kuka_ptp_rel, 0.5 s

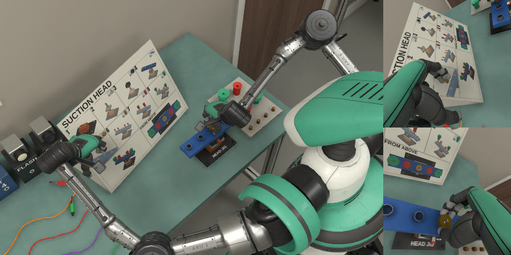R joints 122 10 -107 113 75 -88 122, 418 49 968, 0 0 -100, 94 -33 0, 21, tips 14 28 124, 24 63 125, 5 64 125, -10 43 56, -22 42 51. L joints 65 61 -23 74 95 -99 -52, 521 419 1051, 1 0 -100, -51 86 0, 65, tips 15 -7 125, 24 -87 126, 7 -87 125, -10 -41 66, -21 -39 59. Torso joints 236. Base. Camera -102 610 2099, 41 -37 -83, -68 -74 -1

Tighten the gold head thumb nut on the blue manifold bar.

R: PTP_REL {A1 -0.05, A2 -0.11, A3 0.03, A4 -0.24, A5 0.01, A6 0.01, A7 -0.14}
R: GRIP(36.6)
R: SET_thumb({thumb_x -3.8, thumb_y -23.3, thumb_z 4.7})
R: SET_index({index_x 1.0, index_y 17.7, index_z 2.8})
R: SET_middle({middle_x -0.1, middle_y 15.3, middle_z 2.9})
R: SET_ring({ring_x 0.3, ring_y -0.4, ring_z 2.4})
R: SET_little({little_x -0.5, little_y -1.0, little_z 1.7})
L: PTP_REL {A1 0.03, A2 -0.03, A3 -0.03, A4 -0.07, A5 -0.03, A6 -0.01, A7 -0.04}
L: GRIP(65.2)
